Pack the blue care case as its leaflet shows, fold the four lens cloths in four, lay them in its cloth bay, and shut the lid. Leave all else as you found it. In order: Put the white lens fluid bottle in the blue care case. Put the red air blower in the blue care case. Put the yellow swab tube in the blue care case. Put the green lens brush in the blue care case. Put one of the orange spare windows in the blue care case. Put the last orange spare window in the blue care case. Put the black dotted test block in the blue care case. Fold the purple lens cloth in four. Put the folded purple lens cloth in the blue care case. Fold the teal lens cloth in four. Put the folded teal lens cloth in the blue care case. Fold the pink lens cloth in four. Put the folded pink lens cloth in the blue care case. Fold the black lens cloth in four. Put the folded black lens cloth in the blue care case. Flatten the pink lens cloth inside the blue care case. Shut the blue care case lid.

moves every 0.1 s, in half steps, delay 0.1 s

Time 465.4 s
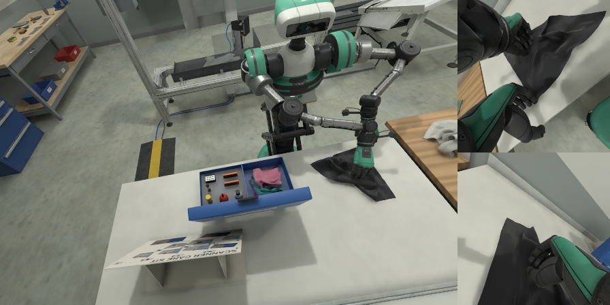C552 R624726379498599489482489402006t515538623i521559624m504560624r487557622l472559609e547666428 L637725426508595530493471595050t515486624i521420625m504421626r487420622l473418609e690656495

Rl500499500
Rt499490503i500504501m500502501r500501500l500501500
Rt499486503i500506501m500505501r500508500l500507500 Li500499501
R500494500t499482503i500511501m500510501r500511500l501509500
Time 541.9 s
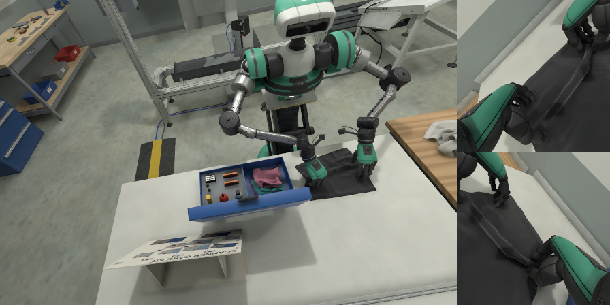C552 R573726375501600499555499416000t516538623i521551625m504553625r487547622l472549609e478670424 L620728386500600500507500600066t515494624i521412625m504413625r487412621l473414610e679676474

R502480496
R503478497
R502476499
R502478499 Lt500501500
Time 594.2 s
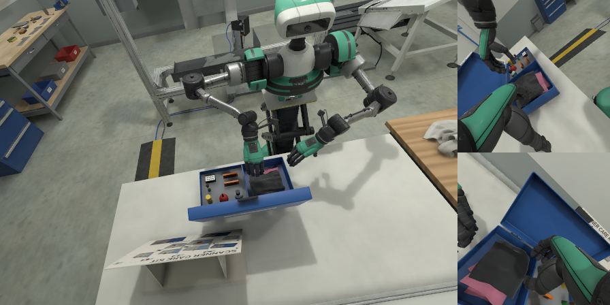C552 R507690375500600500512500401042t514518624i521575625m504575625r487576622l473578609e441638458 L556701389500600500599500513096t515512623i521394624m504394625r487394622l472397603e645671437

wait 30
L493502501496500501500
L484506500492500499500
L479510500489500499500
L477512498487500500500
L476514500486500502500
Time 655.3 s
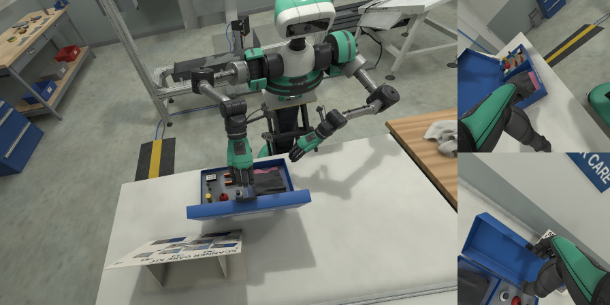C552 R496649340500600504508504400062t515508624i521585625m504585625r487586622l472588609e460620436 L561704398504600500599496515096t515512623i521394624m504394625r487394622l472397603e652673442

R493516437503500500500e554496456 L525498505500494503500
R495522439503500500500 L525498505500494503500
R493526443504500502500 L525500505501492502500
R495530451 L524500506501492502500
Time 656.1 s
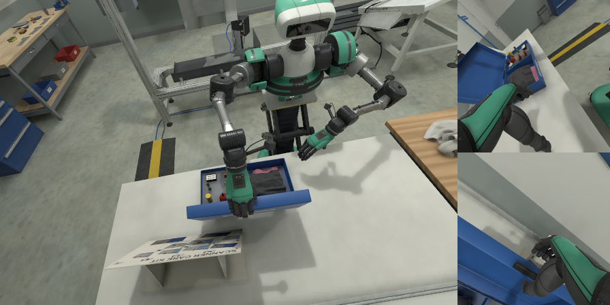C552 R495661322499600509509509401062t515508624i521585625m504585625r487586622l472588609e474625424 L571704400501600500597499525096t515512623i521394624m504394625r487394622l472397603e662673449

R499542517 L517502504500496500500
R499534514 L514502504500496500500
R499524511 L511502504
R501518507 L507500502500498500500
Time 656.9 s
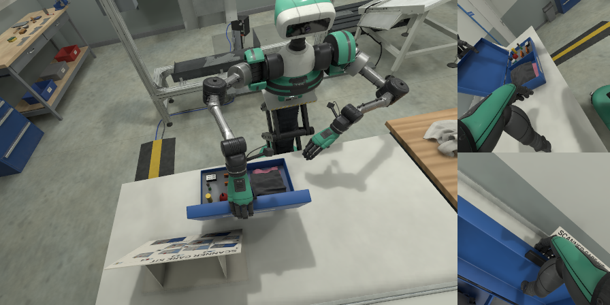C552 R494671326500600508508508401062t515508624i521585625m504585625r487586622l472588609e468627427 L575705400500600500596500529096t515512623i521394624m504394625r487394622l472397603e665673452

hold
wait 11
R501496507t500503500i500498500m500498500r500498500l500498500
R500492516t500505500m500499500r500497500l500497500
R500488521497498500500t500511500i500495500m500497500l500499500
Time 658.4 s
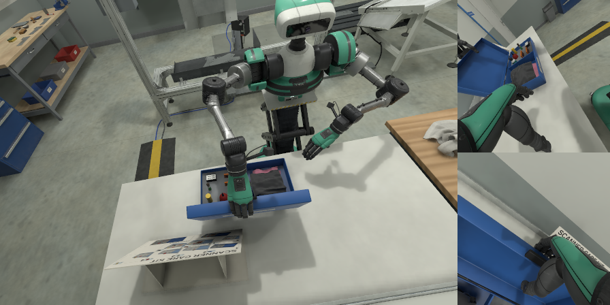C552 R494670327499600508508508401058t515511624i521584625m504584625r487584622l472586609e466627428 L575705400500600500596500529096t515512623i521394624m504394625r487394622l472397603e665673451

R497488524t500517499i500491500m500495500l500499500
R498488525497498500500t500498500i500499500m500499500l500499500
R498488525497498500500i500502500
R500490524497498500500
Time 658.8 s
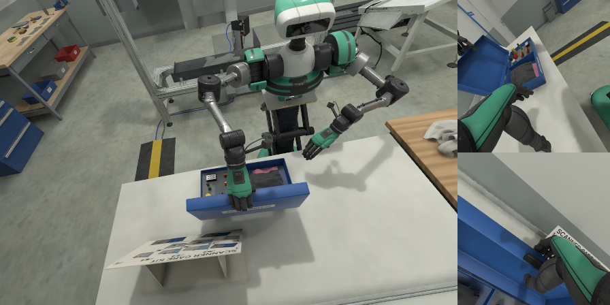C552 R494668332499600506510506401051t515515624i521582625m504582625r487583622l472585609e461626433 L575705400500600500596500529096t515512623i521394624m504394625r487394622l472397603e665673451

R500490524497498500500
R500490524497498500500
R500490521
R500494513499500498500
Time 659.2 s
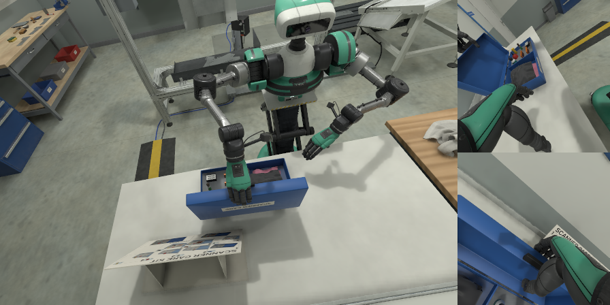C552 R493666337499600504511504401056t515512624i521583625m504583625r487583622l472585609e457626437 L575705400500600500596500529096t515512623i521394624m504394625r487394622l472397603e665673451

Ri500499500
hold
hold
hold
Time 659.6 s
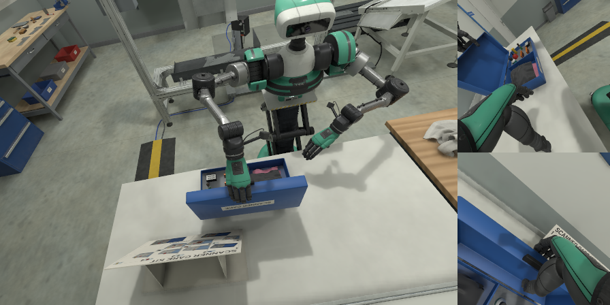C552 R493666337500600503511503401056t515512624i521583625m504583625r487583622l472585609e457626437 L575705400500600500596500529096t515512623i521394624m504394625r487394622l472397603e665673451

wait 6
Ri500499500
hold
Rm501499500
hold
hold
Ri500498500
Rm499500500
hold
hold
hold
hold
Ri501499500
hold
hold
hold
Ri499500500
hold
hold
hold
hold
Ri500499499
hold
R499496508498498501500
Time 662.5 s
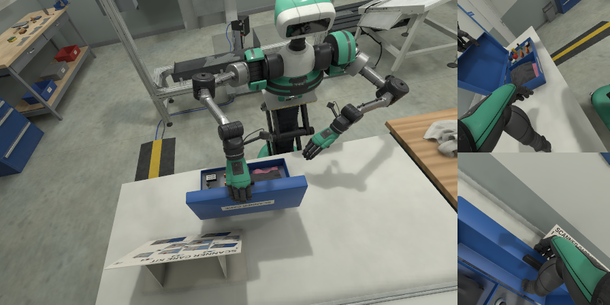C552 R493666337500600503511503401056t515512624i521582625m504583625r487583622l472585609e457626437 L575705400500600500596500529096t515512623i521394624m504394625r487394622l472397603e665673451

R500492521497498500500
R499490535494498500500
R498488544493496498500i500500501
R499490548492494499500
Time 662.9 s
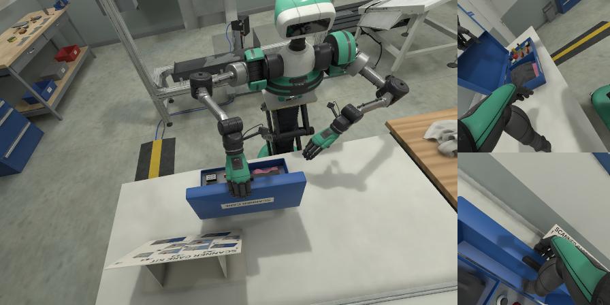C552 R493665343500600500512500401056t515512624i521583625m504583625r487583622l472585609e451628442 L575705400500600500596500529096t515512623i521394624m504394625r487394622l472397603e665673451

R499492548490494498500e464512547
R499496548490494498500e467512547
R498498549490492498500
R499502551490492498500
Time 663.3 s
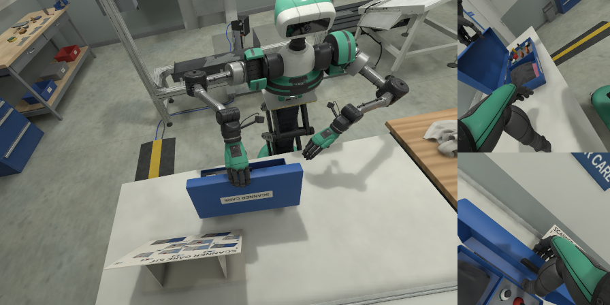C552 R493663352501600492517492402056t515512624i521583626m504583625r487583622l472585609e444631452 L575705400500600500596500529096t515512623i521394624m504394625r487394622l472397603e665673452

R498504549490492498500
R499506548490492498500
R499508548489492496500
R498512547489492496500
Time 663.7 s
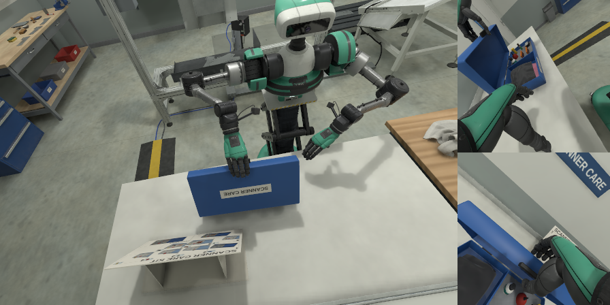C552 R492665362504599484522484404056t515511624i521582626m504583625r487583622l472585609e439638463 L575705400500600500596500529096t515512623i521394624m504394625r487394622l472397603e665673451

R497518545487494498500
R497522545487494498500
R498522544488492495500
R500524543488492495500
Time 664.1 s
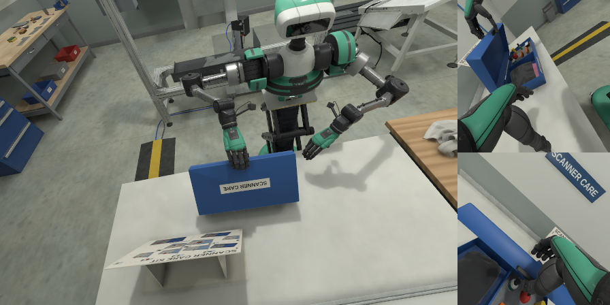C552 R492668371507597475526474407056t515511624i521582626m504583625r487583622l472585609e435647474 L575705400500600500596500529096t515512623i521394624m504394625r487394622l472397603e665673451

R498528541488492495500t499500501
R498530541487494498500
R497530539487494498500e506546559
R497532537489494496500e508546559
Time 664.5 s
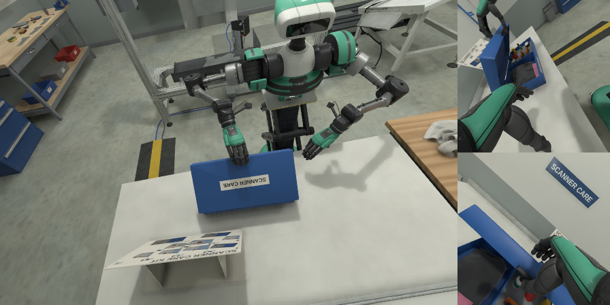C552 R492674379510594467530465411057t515510625i521582626m504583625r487583622l472585609e435656487 L575705401500600500596500529096t515512623i521394624m504394625r487394622l472397603e665673451

R497530534488494495500t500502500e513540558
R498528531490496495500t500502499
R498522525492498497500
R500514516496498498500
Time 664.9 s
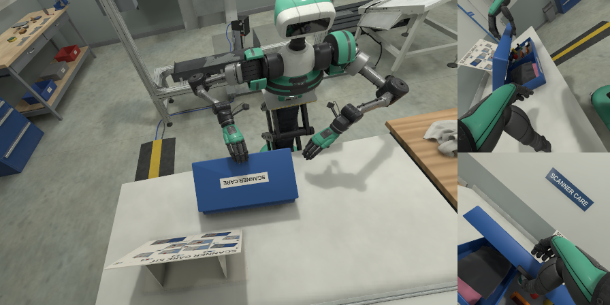C552 R491680385515590460531457415056t515511624i521582626m504583625r487583622l472585609e437663498 L575705401500600500596500529096t515512623i521394624m504394625r487394622l472397603e665673452

hold
R500500500
Rt500502500
hold
hold
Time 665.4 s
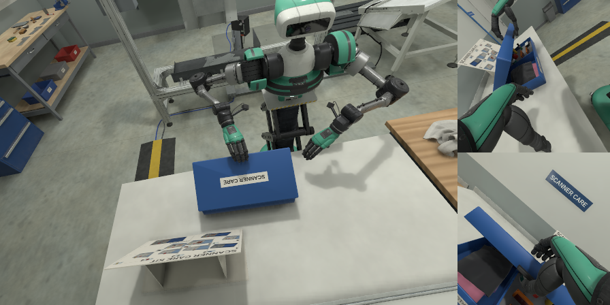C552 R491680386515590459531457415056t515511624i521582626m504583625r487583622l472585609e438663500 L575705401500600500596500529096t515512623i521394624m504394625r487394622l472397603e665673452

hold
hold
hold
Rt499502500
hold
hold
hold
hold
hold
hold
hold
hold
hold
Rt500502501
hold
hold
hold
hold
Rt500502499
hold
hold
Rt499501500
hold
hold
Rt500501500
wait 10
Rt500501499
hold
hold
hold
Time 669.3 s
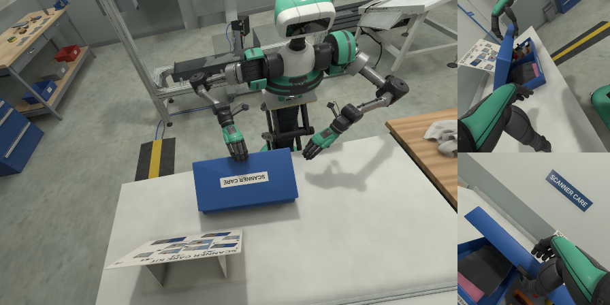C552 R491680386515590459531457415057t515511625i521582626m504583625r487583622l472585609e438663500 L575705401500600500596500529096t515512623i521394624m504394625r487394622l472397603e665673452

hold
Rt499501501
hold
hold
hold
hold
Rt500502500
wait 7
Rt500503499
hold
hold
hold
hold
hold
Rt500501501
hold
Rt500501501
Rt500499500i500502500m500502500r500502500l500502500
R501508504497500500500t500494500i500506500m500506500r500506500l500505500
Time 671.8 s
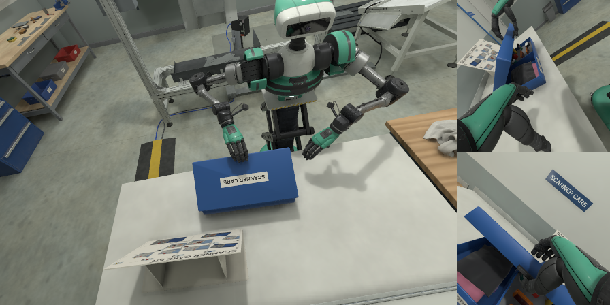C552 R491680386515590459531457415057t515511625i521583626m504583625r487583622l472586609e438663500 L575705401500600500596500529096t515512623i521394624m504394625r487394622l472397603e665673452

R501516510495500497500t499493500e505502525
R500522516492500497500e506492534
R499524517490498498500t500498500l500501500e506488537
R497528518490498498500e507486536
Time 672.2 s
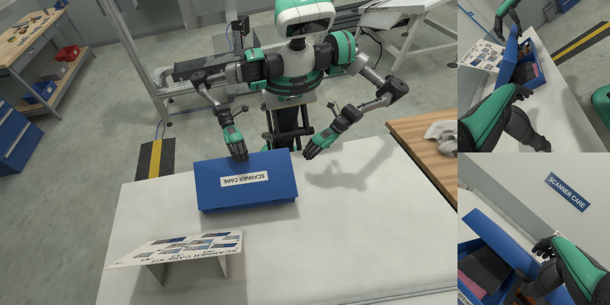C552 R491684388517588455531452418070t515503625i521588626m504588625r487588622l472590609e439662506 L575705401500600500596500529096t515512623i521394624m504394625r487394622l472397603e665673452

R499528517492500497500t500501499e506484532
R497528515492500497500e505480527
R499528514492498497500t499503500e504482526
R499530514492498497500e504486523
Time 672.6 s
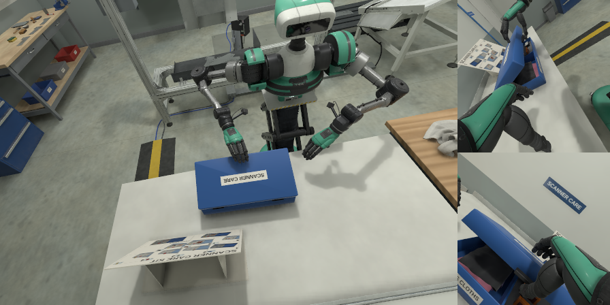C552 R491690391519584450530446421071t515502624i521588626m504588625r487589622l472590609e440659512 L575705401500600500596500529096t515512623i521394624m504394625r487394622l472397603e665673451

R499530514490498498500t500503500e506492519
R499532514492500497500t500504500e507500518
R499530511490500495500e509508519
R501530510490498495500t500503500
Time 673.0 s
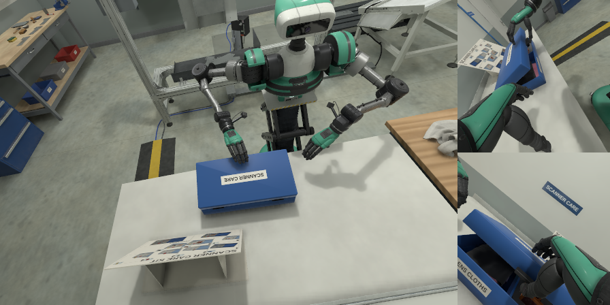C552 R491696394522580444529440425069t515504624i521588626m504588625r487589622l472590609e442659515 L575705400500600500596500529096t515512623i521394624m504394625r487394622l472397603e665674451

R499530511490498498500t500504500
R499532511490498498500 L501502502
R499530508492500497500
R500530506492500497500
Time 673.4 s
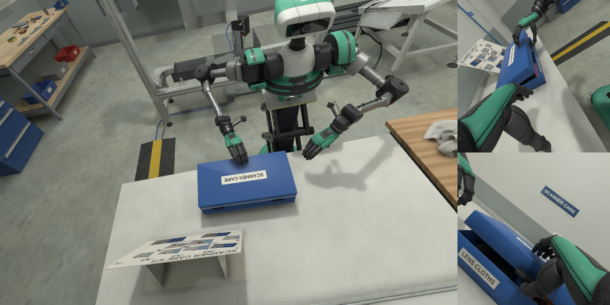C552 R490702395524575439528434430068t515505624i521588626m504588625r487589622l472590609e444663518 L575705401500600500596500529096t515512623i521394624m504394625r487394622l472397603e665673452

R500530506492498497500t500503501
R500524506492498497500
R501518504t500499500
R500512503499500498500t500498500
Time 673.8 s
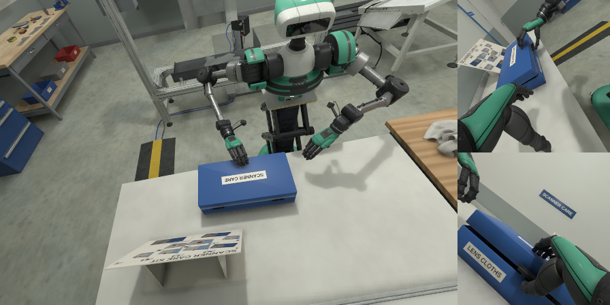C552 R490707396527571435527429434067t515508625i521590625m503590625r487589622l472590609e446667520 L575705401500600500596500529096t515512623i521394624m504394625r487394622l472397603e665673452

Rm501498500
Ri501496500
Rt500499500m501496500
R500506500i501495500
Rm501495500
Ri500495500
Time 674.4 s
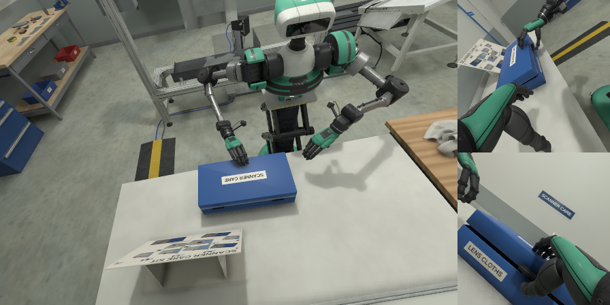C552 R490707396527570434526428435069t515505625i521590625m504590625r487589622l472590609e446667520 L575705401500600500596500529096t515512623i521394624m504394625r487394622l472397603e665673452

Ri500494500m501494500
hold
Ri500494501
Ri500494501m500494500
Ri500493501m500493500
hold
Rm501493500
hold
Ri500493500
hold
Rm501493500
hold
Ri501493500
hold
hold
Rm500493499
hold
hold
Ri500494500
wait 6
Rm501493500
Ri500494501
hold
hold
hold
hold
Ri500494500
Rm500492499
hold
hold
Ri500494499
hold
hold
hold
hold
Ri500495501
Rm501493499
Ri500495501
hold
hold
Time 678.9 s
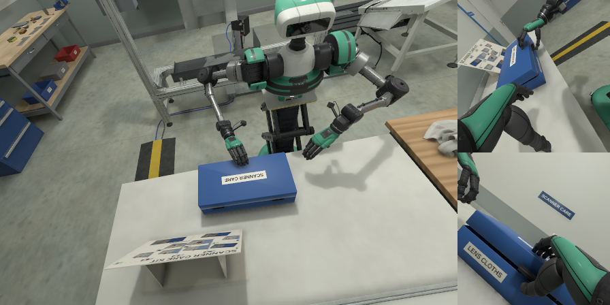C552 R490707396527570434526428435068t515505625i521588626m504588625r487589622l472590609e446667520 L575705401500600500596500529096t515512623i521394624m504394625r487394622l472397603e665673452

Rt498488500i500495500
hold
Rt498487498
Rt499493498
hold
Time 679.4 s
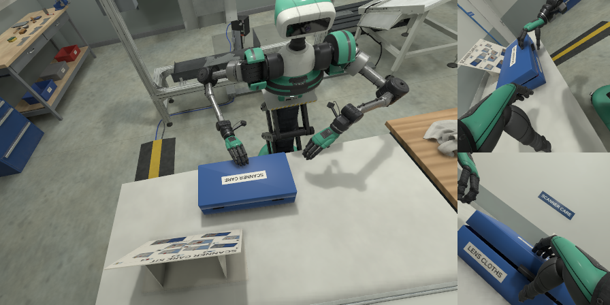C552 R490707396527570434526428435083t512490624i521588625m504588625r487589622l472590609e446667520 L575705401500600500596500529096t515512623i521394624m504394625r487394622l472397603e665673452

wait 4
R498510501
R498512501
hold
R498514501
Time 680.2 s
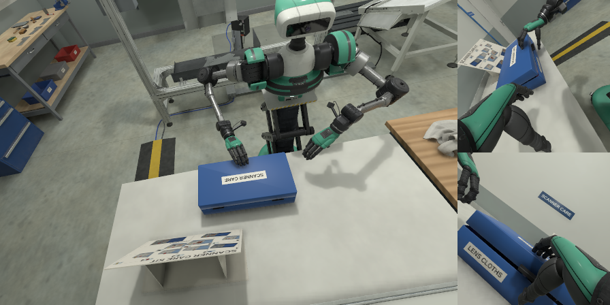C552 R490707396527570434526428436085t512489623i521588625m504588625r487589622l472590609e446667520 L575705401500600500596500529096t515512623i521394624m504394625r487394622l472397603e665673452

hold
hold
hold
R499514498
hold
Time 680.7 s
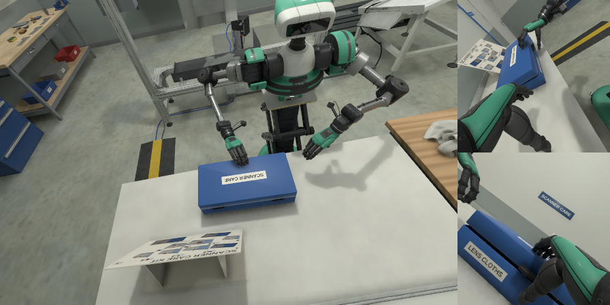C552 R490707396527569433526428436085t512489623i521589625m504589625r487589622l472590609e446668520 L575705401500600500596500529096t515512623i521394624m504394625r487394622l472397603e665673452

R500516500
R499518498
hold
hold
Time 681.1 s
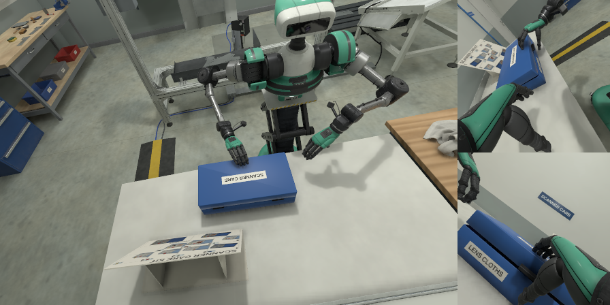C552 R490708396527569433526428436084t512489623i521588625m504588624r487589622l472590609e446668520 L575705401500600500596500529096t515512623i521394624m504394625r487394622l472397603e665673452

R499510498
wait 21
Ri500496500
hold
hold
hold
hold
hold
hold
hold
R499508498
R498500501i500498500m500497500
R498490504i500501500m500501500l500501500
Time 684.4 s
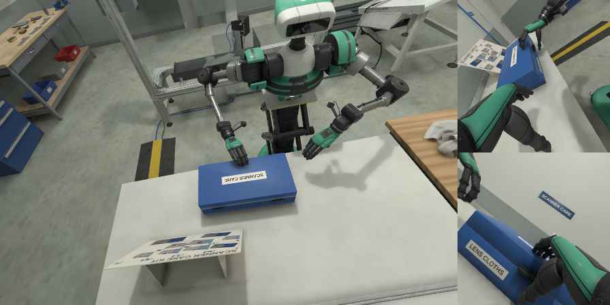C552 R490708396527570434526428436084t512489623i521587625m504587624r487589622l472590609e446668520 L575705401500600500596500529096t515512623i521394624m504394625r487394622l472397603e665673452

R495478512t500499500r500501500
R492466518t500498499i500504500m500505500r500504500l500503499
R486460517501498502500t502498499i500514500m500515500r500514500l500510496
R482456513504496502500t502499500i500516499m500516501r500516500l500512494
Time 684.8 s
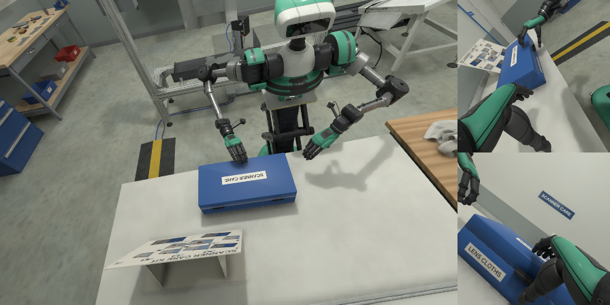C552 R489703399527571435527430434088t512488622i521590625m504590624r487592622l472592608e445660522 L575705401500600500596500529096t515512623i521394624m504394625r487394622l472397603e665673452

R480456507505494503500t502500501m500513501l500510495
R481456503508492503500i500505499r500505499
R482456500508492503500
R479456500507492502500t501500500
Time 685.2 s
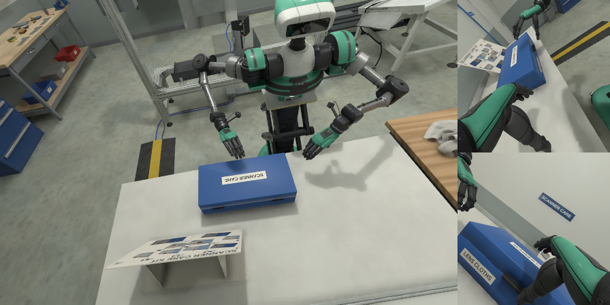C552 R485695401528575440531433432096t514488623i521606624m504606626r487606622l472604603e442642520 L575705401500600500596500529096t515512623i521394624m504394625r487394622l472397603e665673452

R476458500507494505500
R470460499507496505500
R467462499508496506500
R465466499510496505500e517418477
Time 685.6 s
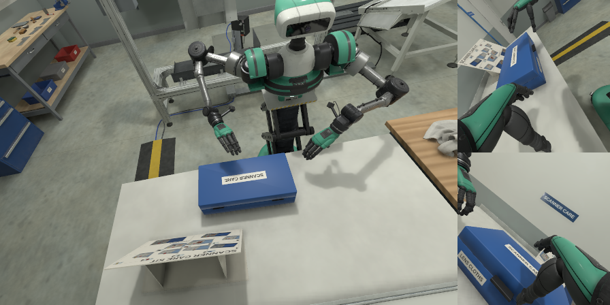C552 R479686401528579446537439430096t515488623i521606624m504606626r487607621l472604602e444626517 L575705401500600500596500529096t515512623i521394624m504394625r487394622l472397603e665673452

R466468497510496505500e519420473
R470470496508498503500e520434477
R475474498505498503500e518454484
R482482500504498502500
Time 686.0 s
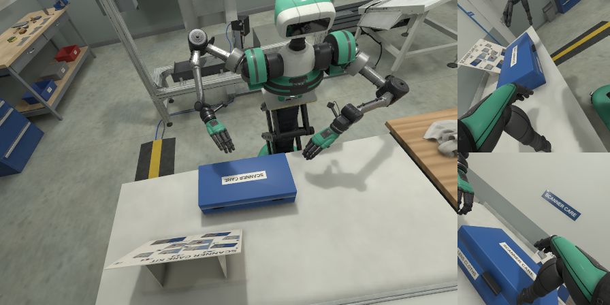C552 R474681400527583451540444427096t515488623i521606624m504606626r487607621l472604602e448612512 L575705400500600500596500529096t515512623i521394624m504394625r487394622l472397603e665673452

R490490501
R496496501501500502500
hold
hold
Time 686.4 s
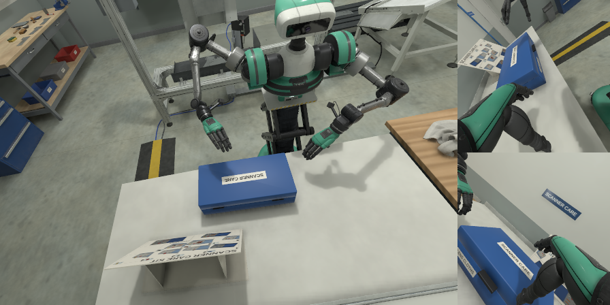C552 R472679400527584453541446427096t515488623i521606624m504606626r487607621l472604602e449609511 L575705401500600500596500529096t515512623i521394624m504394625r487394622l472397603e665673452

hold
hold
hold
hold
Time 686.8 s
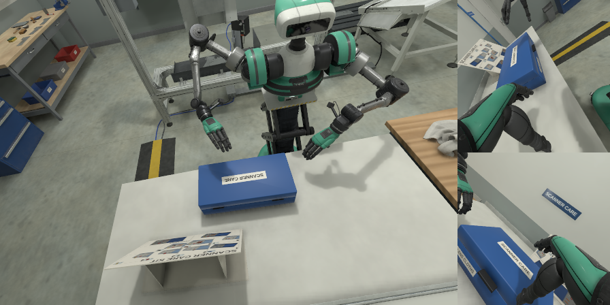C552 R472679401526584453541446427096t515488623i521606624m504606626r487607621l472604602e449609511 L575705401500600500596500529096t515512623i521394624m504394625r487394622l472397603e665673452

hold
hold
hold
hold
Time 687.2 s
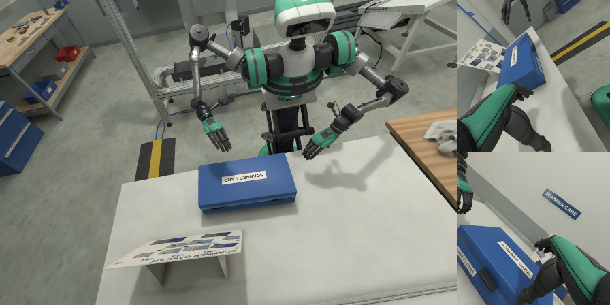C552 R472679401526584453541446427096t515488623i521606624m504606626r487607621l472604602e449609511 L575705401500600500596500529096t515512623i521394624m504394625r487394622l472397603e665673452

hold
hold
hold
hold
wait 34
done
